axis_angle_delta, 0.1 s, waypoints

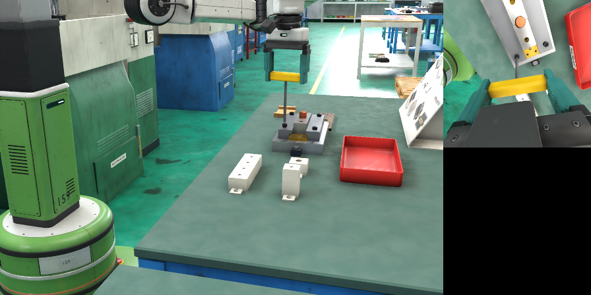R 713 -34 188, 0 0 -100, 98 -20 0, 83. Base. Camera 911 -1238 398, -28 91 -31, 96 29 -1

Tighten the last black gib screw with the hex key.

position: 0.0 0.0 -0.4; rotation: 0.05 -0.07 -1.00 0.5; gripper: 7.3
base: 0.0 0.0 0.0
